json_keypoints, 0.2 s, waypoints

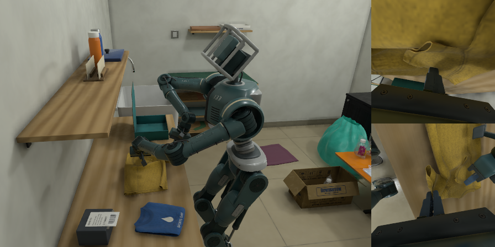R 319 -106 71, 42 1 -91, 91 0 42, 4. L 494 -141 19, -1 -64 -77, 100 -2 0, 0. Base. Camera 438 1266 866, -13 -90 -42, -99 14 0
{"right": {"points": [267.7, -106.9, 179.4, 307.9, -106.3, 65.7, 329.5, -106.3, 75.8]}, "left": {"points": [494.5, -64.0, 111.2, 503.6, -141.2, 19.3, 483.6, -140.9, 19.2]}, "base": [0.0, 0.0, 0.000]}

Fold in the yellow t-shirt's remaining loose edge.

{"right": {"points": [268.7, -106.9, 177.9, 307.1, -106.3, 63.5, 330.4, -106.4, 74.1]}, "left": {"points": [494.6, -62.2, 117.3, 523.6, -139.6, 25.3, 463.6, -138.5, 25.1]}, "base": [-0.1, 0.0, 0.000]}
